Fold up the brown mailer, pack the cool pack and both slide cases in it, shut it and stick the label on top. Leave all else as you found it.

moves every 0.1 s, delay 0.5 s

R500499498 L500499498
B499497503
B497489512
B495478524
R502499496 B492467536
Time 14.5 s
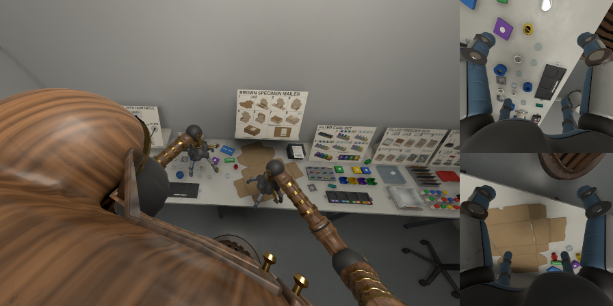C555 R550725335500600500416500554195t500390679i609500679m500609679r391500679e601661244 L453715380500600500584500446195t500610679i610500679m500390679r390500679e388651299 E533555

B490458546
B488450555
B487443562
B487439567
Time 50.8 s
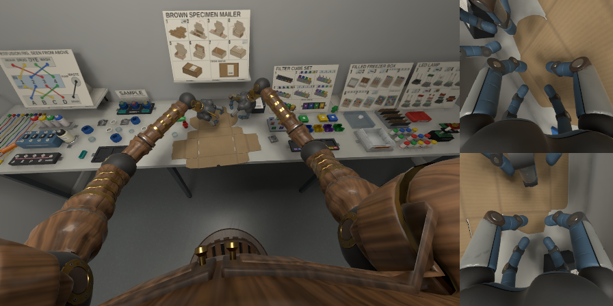C556 R508673449458585531559500580055t500462679i537500679m500537678r463500678e586631336 L473675444539577551523545414060t500540679i540500679m500460678r460500679e395626317 E492556

L500498498500500500500e493475511
Le494475511
Le496474511
Le498475511
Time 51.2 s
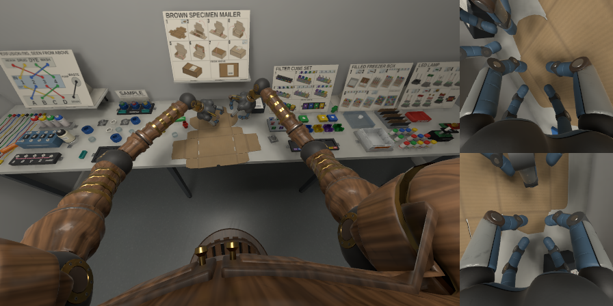C556 R508674450458585531559500580055t500462679i537500679m500537679r463500679e586631336 L473675444539577551523546414060t500540679i540500679m500460678r461500679e392621318 E492556

Le500482508
L499499498
hold
hold
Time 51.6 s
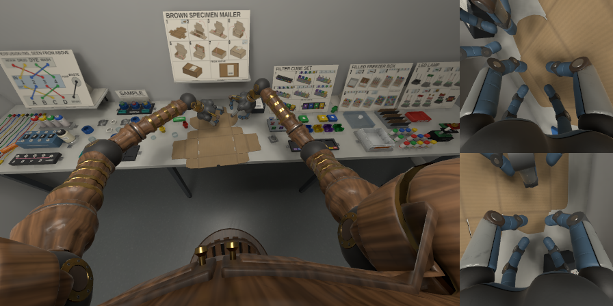C556 R508673450458585531559500580055t500462679i537500679m500537679r463500679e586631336 L474675444539577551523546414060t500540679i540500679m500460678r461500679e387611322 E492556

hold
Re501495503
Re508488506
R500498499e513481509
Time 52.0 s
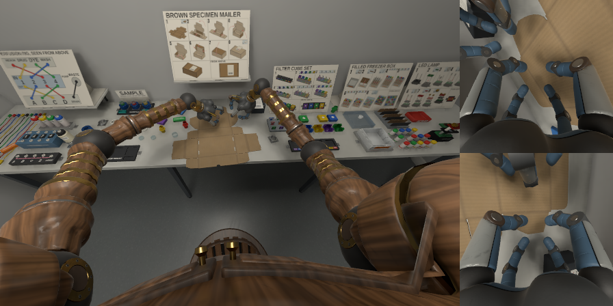C556 R508674450458585531559500580055t500462679i537500679m500537679r463500679e586631336 L473675444539577551523546414060t500540679i540500679m500460678r461500679e385603325 E492556

Re515478510
Re513478509
Re512477510
Re511475510
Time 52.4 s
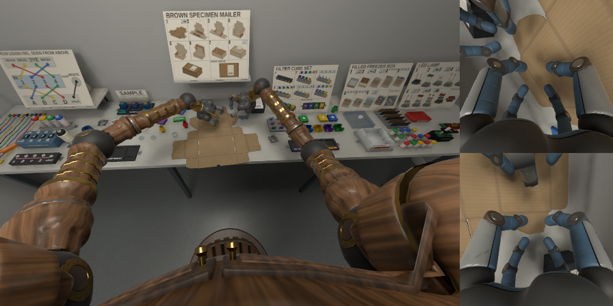C556 R508674450458585531559500580055t500462679i537500679m500537679r463500679e586630336 L473675444539577551523545414060t500540679i540500679m500460678r461500679e385603324 E492556

Re510474510
Re508474510
Re506474510
Re504474510
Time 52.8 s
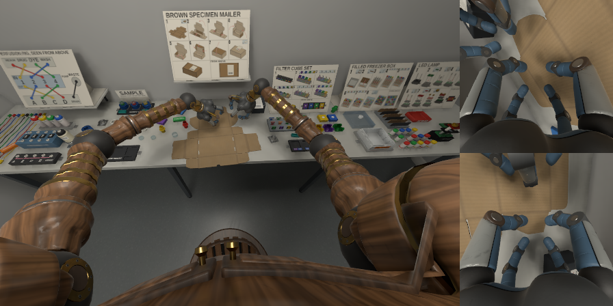C556 R508674450458585531560500580055t500462679i538500679m500537679r463500679e593622339 L473675444539577551523545414060t500540679i540500679m500460678r461500679e385603324 E492556

Re503473510
Re501474510
Re498481508
hold
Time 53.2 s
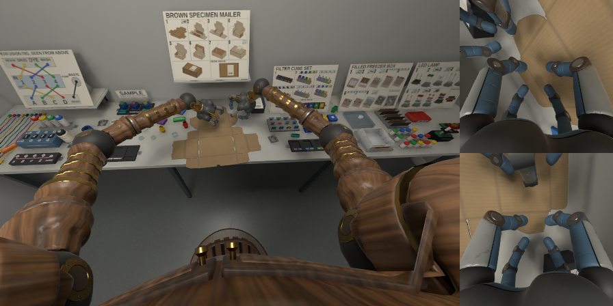C556 R508674450458585531560500580055t500462679i538500679m500537679r463500679e599611342 L473675444539577551523545414060t500540679i540500679m500460678r461500679e385603324 E492556

hold
R500500498 L500501499
R500503498 L500509499
R500506498 L501516499
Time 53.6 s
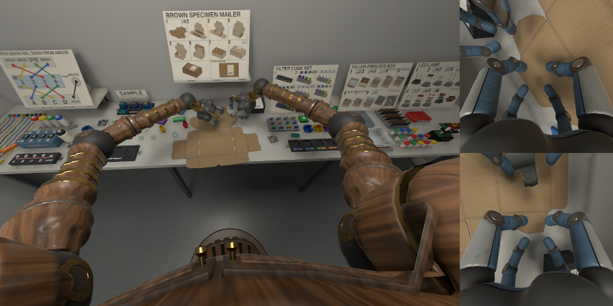C556 R508673450458585532560500580055t500462679i538500679m500537679r463500679e603599346 L473675444539577551523545414060t500540679i540500679m500460678r461500679e385603324 E492556

R499507498 L500517499
R500507498 L500513499e508505502
R500507497 L499509498
R500507497 L498508499
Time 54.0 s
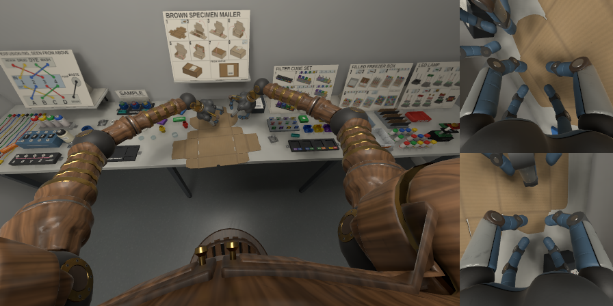C556 R508674450458585531559500580055t500462679i538500679m500537679r463500679e603597347 L473675444539577551523545414060t500540679i540500679m500460678r461500679e385603324 E492556

R499505499 L498508499t500503502r499501500
Lt500505503r498502501
Lt500506503r497503501
Lt500507503r497504501
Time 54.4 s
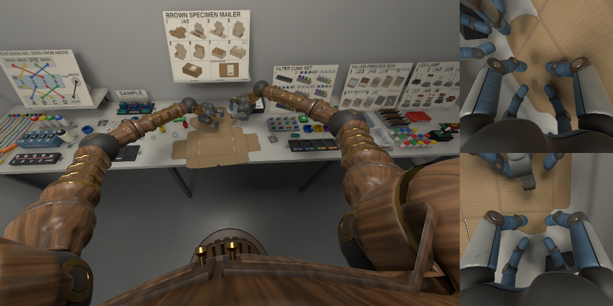C556 R508677449458585531559500581055t500462679i538500679m500537679r463500679e603599346 L474682444540577551523545414058t500538678i540500679m500460678r461500679e387606324 E492556

R500499499 L499507500t500508503r496505501
Lt500509504
R499503499 L499509500t500510504
R498510499 L499513500t500510504r495505502
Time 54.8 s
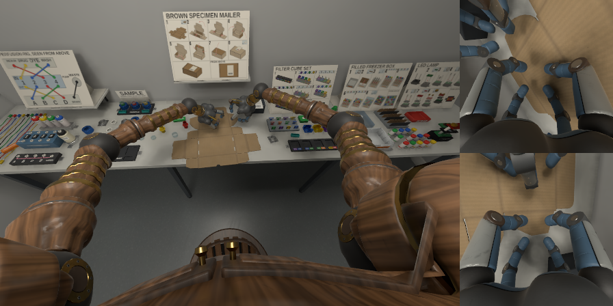C556 R508679450458585531559500581055t500462679i538500679m500537679r463500679e602601347 L473682445540577551523545414056t500535677i540500679m500460678r462497678e387607325 E492556

R495512500 L499515499t500511504r495506502
R491507503e487503505 L498515500t500512505r494506502
R487502504e486498507 L498515500t500513505
R486501504 Lt500514506r493508503
R486500504r501499501 Lt500516506
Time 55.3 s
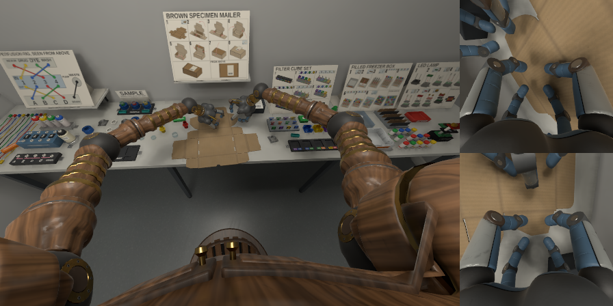C556 R508680450458585531559500580055t500462679i538500679m500537679r463500679e602601347 L474682445540577550523545414056t500536677i540500679m500460678r462498678e387607325 E492556

R489497503 L500515500t500517506r493509503
R492494501501500502500r505496500 Lt500518506r492509503
R494491500r509495499 Lt500519506r492510503
R494488498r512494497 Lt500520506
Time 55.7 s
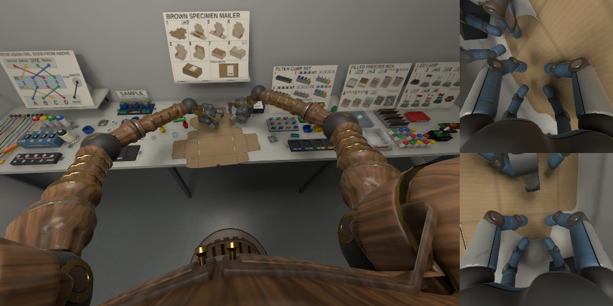C556 R505682451458585531559500580055t500462679i538500679m500537679r461501678e598602349 L473683446540577550523545414056t500535677i540500679m500460678r462497678e388607326 E492556

R493484497r515493496 Lt500521506r491510503
R492486497r517492495 Lr491510503
Rr519492494 Lt500521506r490510503
Rr505499498 Lt500522506
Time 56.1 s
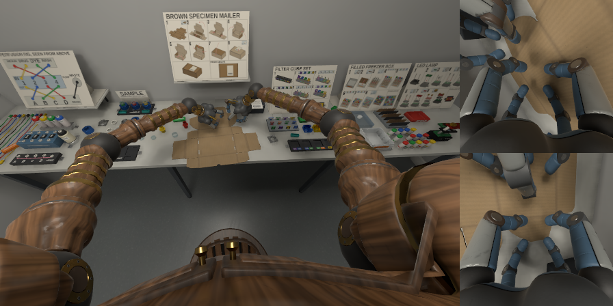C556 R503681452459586531559500581055t500462679i538500679m500537679r454504681e596601350 L473683446539577551523545414055t500535677i540500679m500460678r462498678e388607326 E492556

Rr496503501
Rr494504502 Lr489510503
Rr495502501 Lt500522506
Lr488510504
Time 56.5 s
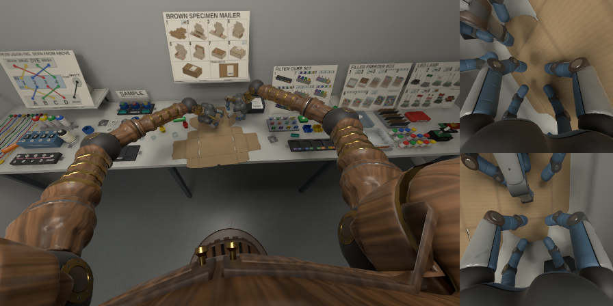C556 R502675451458585531559500581055t500462679i538500679m500537679r461499680e597599350 L473682446539577551523545414057t500536677i540500679m500460678r462499678e388607326 E492556

R500499500
hold
R501500500 Lr487509504
hold
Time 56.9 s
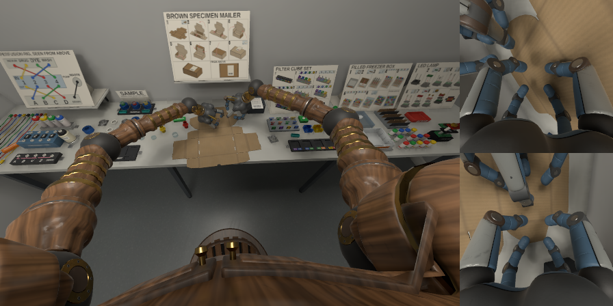C556 R501675451458585531559500580055t500462679i538500679m500537679r465499678e598599350 L473682446540577551523545414058t500537677i540500679m500460678r462500678e388607326 E492556

Lt500522507r486509504
R501501500e498497502 L500517497
R512505501 L500518497
R522509502500499500500 L500520497r485509503
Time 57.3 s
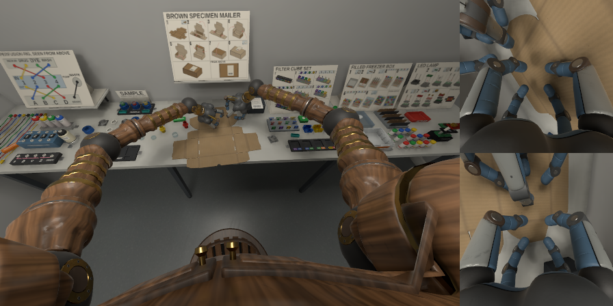C556 R501675451457585531559500580055t500462679i538500679m500537679r462500678e598599350 L473682446539577551523545414058t500538677i540500679m500460678r462500679e388607326 E492556

R517511500
R504512498 Lt500523506
R498513498 L500520498
R496512499 Lr484510504
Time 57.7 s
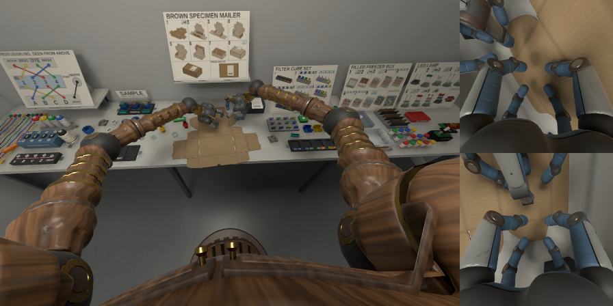C556 R502675451458585531559500581055t500462679i538500679m500537679r462500678e598599350 L473682446540577551523545414058t500537678i540500679m500460678r462500679e388607326 E492556

R493507501
R489503503e488498506 Lt500524506r483511504
R486501504r499500501
R486500504
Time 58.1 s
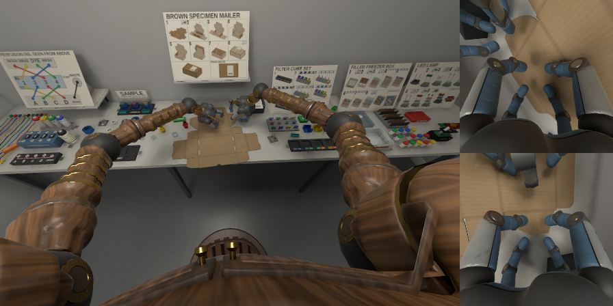C556 R508680451457585531559500581055t500462679i538500679m500537679r462500678e600602348 L473682446540577551523545414057t500537678i540500679m500460678r462499678e387607326 E492556

R488499503 Lr482511504
R490496502r505499500
R493493502r509497499
R494490501r512496498 Lt500524506r481511504
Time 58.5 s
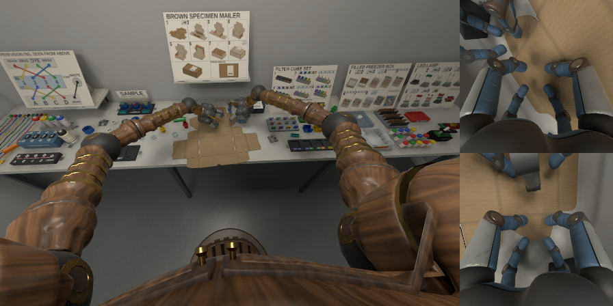C556 R505682452458585531559500581055t500462679i538500679m500537679r461500678e598603349 L473682446540577551523545414057t500537678i540500679m500460678r462500678e388607326 E492556

R494486499r516495496
R494485498r519495495 Lt500524506
R494490498r521494494
Rr522494493 Lr480511504
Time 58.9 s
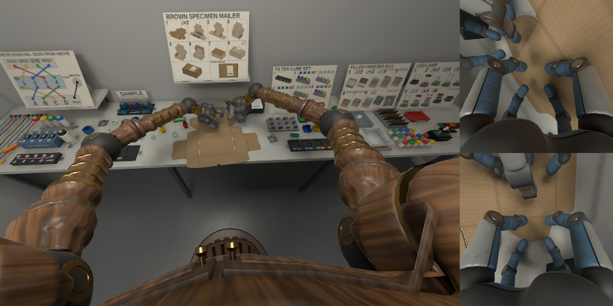C556 R503681452459586530559500581055t500462679i538500679m500537679r452503681e595601351 L473682447539577551523545414057t500537677i540500679m500460678r462500678e388607327 E492556

Rr521494493 Lr480511504
Rr519495493 Lr479511505
Rr517496494
hold
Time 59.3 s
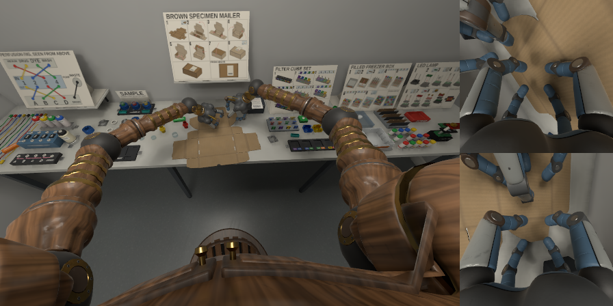C556 R502675452458586531559499581055t500462679i538500679m500537679r454502682e596599351 L473682446539577551523545414058t500537677i540500679m500460678r462500678e388607326 E492556

Lt500524507r478511505
Rr508501499
Rr505502500
Rt500499500i502500500m500502500r501503501 L500519497t500516505r485507504
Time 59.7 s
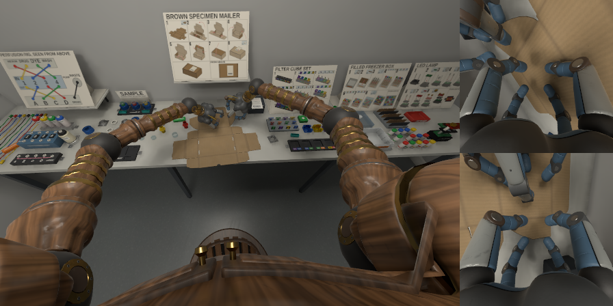C556 R502675451459586530559500581055t500462679i538500679m500537679r465498677e597599351 L473682447539577551523546414058t500537677i540500679m500460678r462500678e388607327 E492556

R498501501t500498500i503500500m500503500r498503502 L500508497t500504502i497500499m500503499r499502501
R502499501t500499500i501500500m500502500r497504502e504499499 L499494498500499500500t500498500i491500497m500508497r507501498e497497500
R504497500t500496500i504500500m500504500r493505502 L499481496501497499500t500491497i483500494m500517494r516501494e491491499
R505495497t500499500i501500500m500501500 L500471492503496498500t500483493i476500489m500523490r525499488
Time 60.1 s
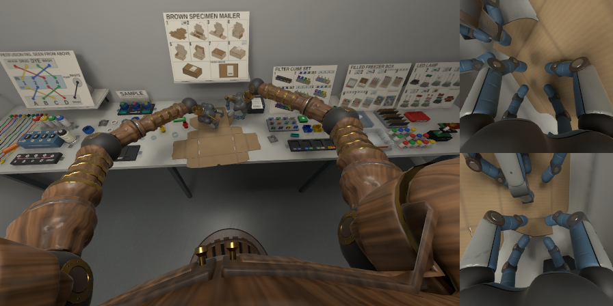C556 R502674451458586530559500581055t500462679i538500679m500537679r471495675e597599351 L473682447539577551523546414058t500537677i540500679m500460678r462500678e388607327 E492556

R506494495502500501500t500494500i506500500m500506500r488501501 L499477477504493498500t500482492i476500488m500524488r525499487
L500490467504492498500t500508504i510500506m500490506r490500506
R501499498501500500500m500504500 L500500478503495499500i521500511m500481511r479500511
Lm500480510r479500510
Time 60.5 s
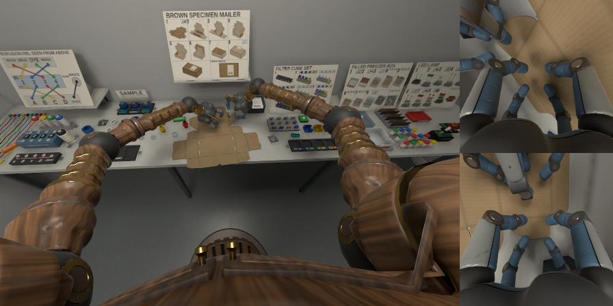C556 R503674450458585530559500581059t500461679i540500679m500540679r467498677e599598348 L473680445538577551523545414052t500537678i534500677m500465677r465501678e387606325 E492556

Lt500504502
hold
L500499498i501500500m500499500
hold
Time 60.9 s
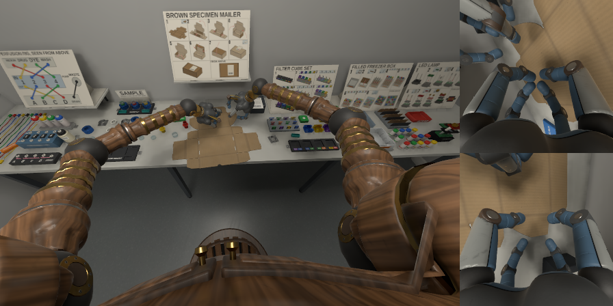C556 R505673450457584532558499581071t500455679i545500679m500545679r456500679e602598348 L473673436535573558533549419030t500527675i521500673m500478673r479500673e379607319 E492556

L499499496501499500500
R500499498501500500500 L499500493501498500500
R500500498t500498500i503500500m500503500r497500500 L499501479502496499500t500498499i497500499m500503499r503500499
R501500498502501500500 L499501459503493498500t500495498i493500497m500508497r507500497e486527473
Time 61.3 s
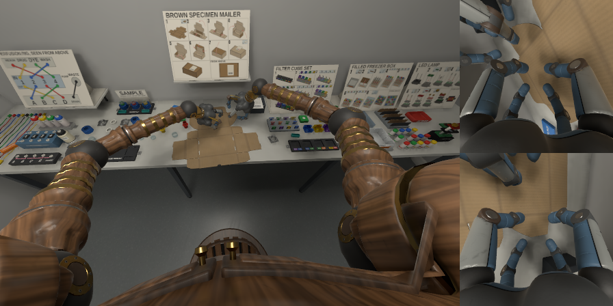C556 R505673450457584532559499581072t500454679i546500679m500546679r455500679e602598347 L473674436535573559533549419052t500536679i536500679m500464679r465500679e378608317 E492556

R500499498502501501500t500495500i505500500m500505500r495500500 L498501446504491498500t500499500i499500500m500501500r501500500e484535463
R500499498502501501500 L498500443504492498500t500496499i493500498m500506498r506500498e487537460
R500500499502501500500t500495500i504500500m500504500r495500500 L498501443504492498500t500501502i501500502m500499502r498500502e491538458
R500501500503500500500i503500500m500504500 L498502443504491499500t500498499i497500499m500504499r503500499e495537457
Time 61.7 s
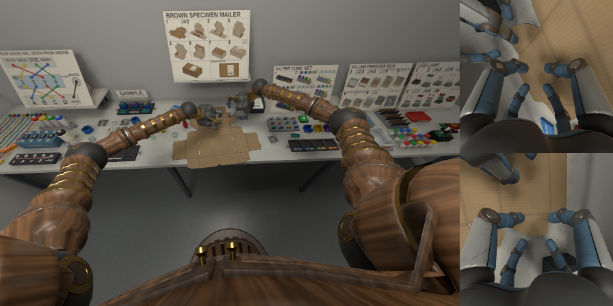C556 R505673450457584532559499581072t500454679i546500679m500546679r454500679e602598347 L473674434533572560535550421052t500536679i536500679m500464679r464500679e378610317 E492556

R500501500503500501500t500496500i505500500m500505500r495500500 L499503444504491499500t500491497i488500495m500513495r513500495e499537456
R501501500502501501500t500496500m500504500r496500500 L499503445505490498500t500499500i499500500m500501500r500500501e503536455
R501502500502501500500t500496500i505500500m500504500r495500500 L499503453505489498500t500495498i492500497m500507497r507500497
R500502500502501500500t500496500i504500500m500504500r496500500 L499504467504490498500t500504503i507500504m500493504r494500504
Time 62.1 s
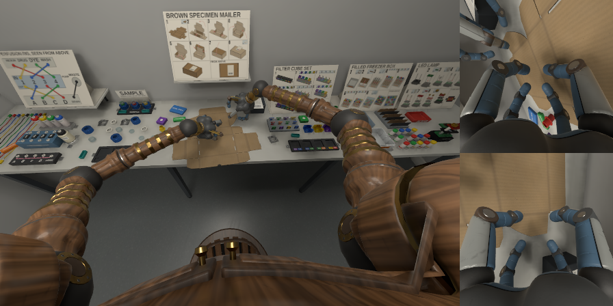C556 R506673450457583535560497580082t500449679i551500679m500551679r450500679e604598346 L472674412528568568545553428042t500532678i530500677m500470677r470500677e371624302 E492556

R499502500502500501500t500497500r497500500 L500510482503492499500m500494503
R500503501502500501500i502500500r498500500 L500521493t500504502i507500503r494500503
R500504502502501500500m500501500 L500525498m500496501e504506494
R500503503502501500500m500501500 L499520499r498500500e501502497
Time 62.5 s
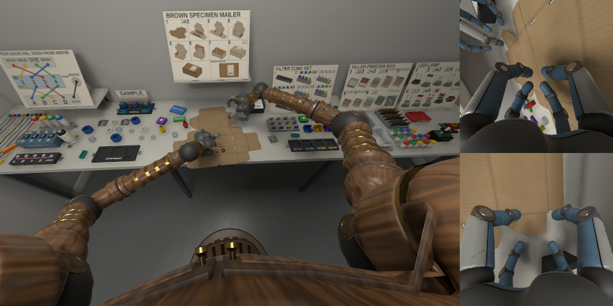C556 R506674451456581539560495579092t500444679i556500679m500556679r444500679e605600345 L471674389520562576557556440033t500528677i525500676m500476676r474500676e369640281 E492556

R496504501502500500500 L500512499i501500500e501501499
R491507498 L500509499t500503501r496503501
R485508497 L499508500t500506502r494505502
R482504496 Lt500508503
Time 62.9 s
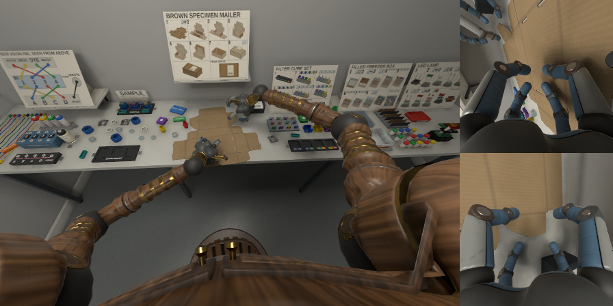C556 R506675452456580541561493579099t500441679i559500679m500559679r441500679e605601345 L471680383514559580563557447041t500531679i530500679m500470679r470500679e374649270 E492556

R480500495e488500506 Lt500509504r492507503
R479500494e488499506 Lt500510504r491507503
R479499495e487501505 Lt500511505r490508504
R479499495r499498501e487502505 Lt500512505r489509504
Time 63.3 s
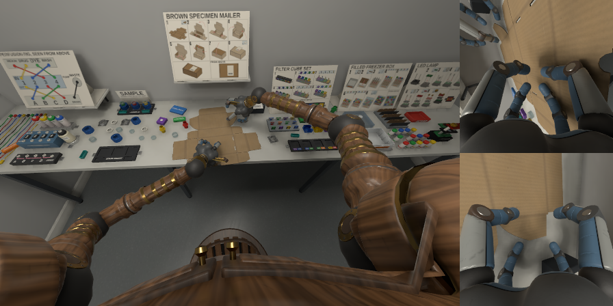C556 R503678453456579543561491579099t500441679i559500679m500559679r441500679e603603346 L471683383513559580562558447037t500526676i531500679m500469679r473494677e374650270 E492556

R479500495e487502505 Lt500513506r488510504
R479500495e486502505 Lt500514506r488511504
R483500495r499496500e489502503 Lt500515506r487512504
R491500497r500494500 Lr486512504
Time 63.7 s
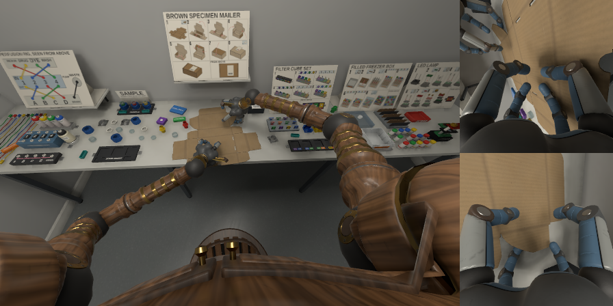C556 R495679451456579543561491579099t500441679i559500679m500560679r441502678e599604348 L471683383513559580562558447038t500526676i531500679m500469679r473495677e374650270 E492556

R496500498500501501500r500493500 Lt500516505
R497500498r501492501 Lt500517505r485512504
Rr501491501
Lt500518506r484512504
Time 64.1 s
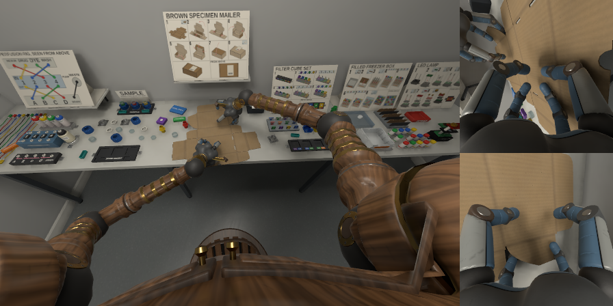C556 R487678449457579543561491579099t500441679i559500679m500560679r440504679e594603350 L470683383513559580562558447039t500527678i531500679m500469679r473497678e374650270 E492556

R498497496503498503500t500501500i499500500m500499500r502494500
R499490491509495506500r503494500 Lt500518506r483511504
R501485488514492507500t500502499i497500499m500498499r504497499 Lt500519506r482511504
R503483487515491508500t500506499i492500499m500492499r511498498e528514480
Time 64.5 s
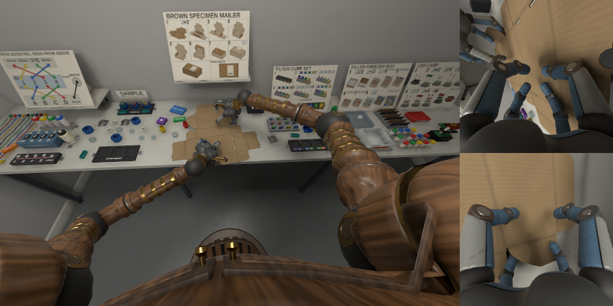C556 R486678449457579543561490579099t500441679i559500679m500560679r439504679e593604350 L470683383513559580562558447040t500528678i531500679m500469679r472499678e374650270 E492556

R503485487515491508500t500511498i485500497m500485497r518498496e526512481 Lt500520506r481511504
R504486486515490507500t500515496i478500494m500478494r526498493
R504487486514489506500t500506498i490500497m500490497r516498496 Lr480511504
R503488486513488505500t500493502i511500503m500510503r499497501 Lt500521506
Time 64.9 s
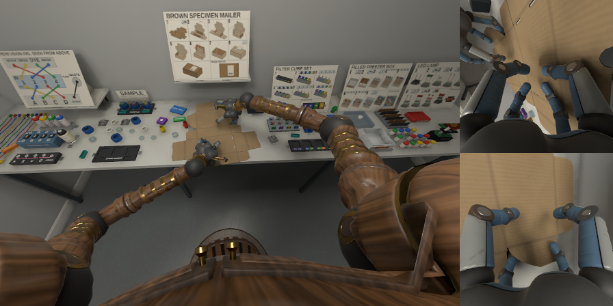C556 R486676447451573547557486581098t500441679i559500679m500559679r438502679e597606347 L470683383513559580562558447041t500529678i531500679m500469679r472500678e374650270 E492556

R503489486513488505500t500491503i514500505m500514505r494497503 Lr479511505
R504490485513488505500r496497502 Lt500521506
R505491486512489504500t500500501i499500501m500500501r502498500 Lr479511505
R506492486512490504500t500504500i492500499m500492499r510498498e499435524
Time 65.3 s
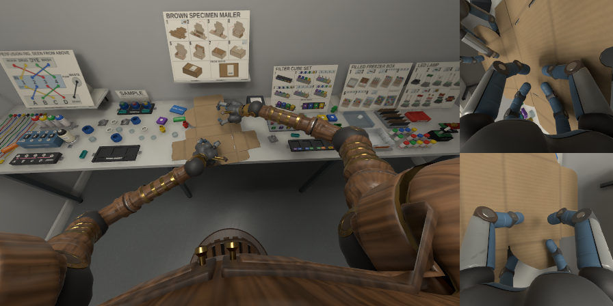C556 R487669442437556554547472584066t500455676i541500675m500541674r450502677e609611339 L470682383513559580562558447041t500529678i531500679m500469679r472500678e374650271 E492556

R506493485513489504500t500508498i486500497m500486497r517499496e493447521 Lt500520506r478510504
R505493484513487502500t500512496i482500494m500482494r524499493e492462515 Lr478510505
R504493483513486500500t500499501i501500501m500502501r502499500e493474510
R504493483514487499500i511500503m500511503r500499501e495482507 Lr477510505
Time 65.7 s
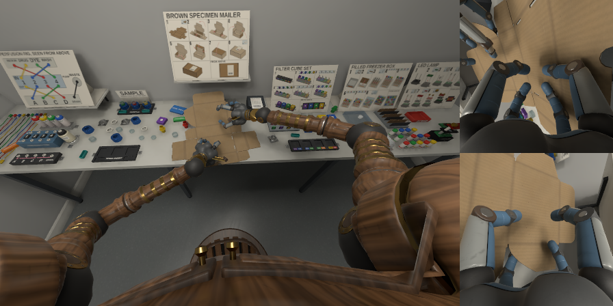C556 R489664436424540551534458584086t500447678i553500679m500553679r441501680e617604337 L470682383513559580562558447042t500530678i531500679m500469679r471501678e374650271 E492556

R504494484514487499500i512500504m500511504
R504497484514487498500t500499500i506500501r504500500 Lt500519506
R504497484514488497500t500501500i498500500m500499500r504500499
R504498484514488496500t500504499i493500498m500494498r509500497 Lr477509505
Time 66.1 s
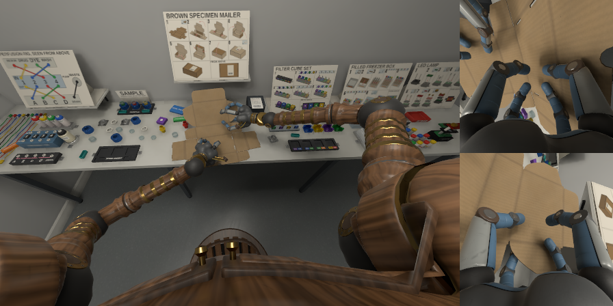C556 R491661430414527544522443579061t500457676i537500675m500537675r453500677e618584343 L470682383513559580562558447042t500531678i531500679m500469679r471501678e374649271 E492556

R505498484513488496500t500507498i488500497m500489497r514500496
R504498484513488495500t500510497i485500495m500485495r519499494 Lt500518506r476509505
R504499483514489494500t500498501i505500501m500504501r503500500e503496498
R504500483515490494500i510500503m500509503e507500495
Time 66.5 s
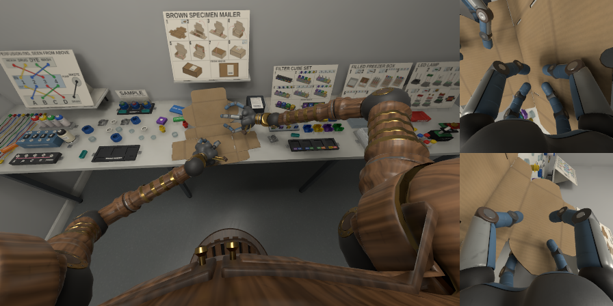C556 R493659423408521532506426567078t500451679i549500679m500549679r446500680e617577345 L470682383513559580562558447043t500531678i531500679m500469679r470501679e374649271 E492556

R504501482516492494500t500495502i510500503r498500502e508499495
R503502481516493493500m500504501 Lr476509505
R503502481516493493500i499500500m500499500 Lt500517506
R503503482516493492500t500504499i494500499m500494499r508499498 Lr475509505
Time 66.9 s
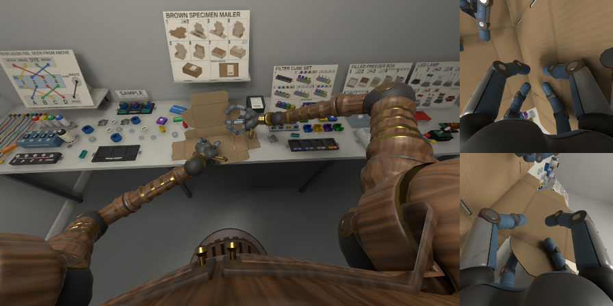C556 R495659415405522520490414550058t500459676i536500675m500537675r455500677e616573346 L470682383513559580562558447042t500531678i531500679m500469679r470500679e374649271 E492556

R504505481516494492500t500507498i490500497m500489497r513500496
R503506481516495491500t500499500i502500500m500501500r505501498
R503508482515497491500t500497501r503501499
R502508483515498491500i506500502 Lt500517506
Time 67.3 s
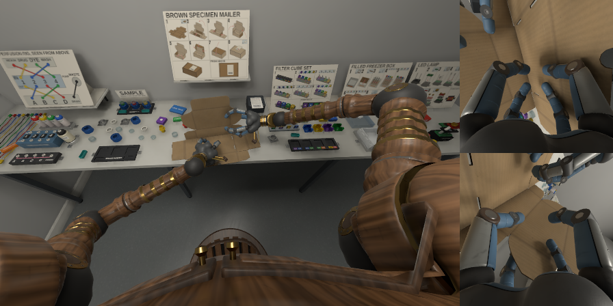C556 R497659408405528514477406526074t500453679i546500679m500547679r449500680e621572343 L470682383513559580562558447043t500531678i531500679m500469679r470500679e373649271 E492556

R502509484516500490500r503500500
R501510485516502490500
R501510485515503490500 Lr475509505
R500511485515504490500 Lt500516505
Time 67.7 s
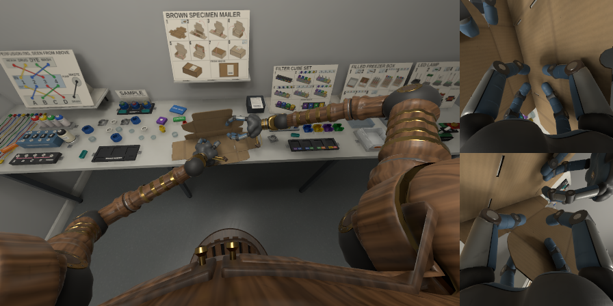C556 R499662400408536515464407500066t500456678i542500677m500542678r453500678e626571339 L470682383513559580562558447042t500531678i531500679m500469679r470500679e373649271 E492556

R500512487515504490500r504500499
R500513488515504490500r505500499 Lr474510505
R499511491512504492500
R499501498501501499500
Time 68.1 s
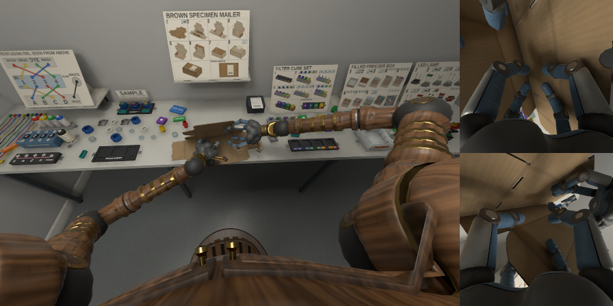C556 R500667394414544525451415479072t500454679i546500679m500546678r452500679e633576332 L470682383513559580562558447042t500530679i531500679m500469679r469500679e373649271 E492556

R499493505490498506500r507500498
R498489510484496509500r508500498
R498488512484496510500
R498488513484496510500
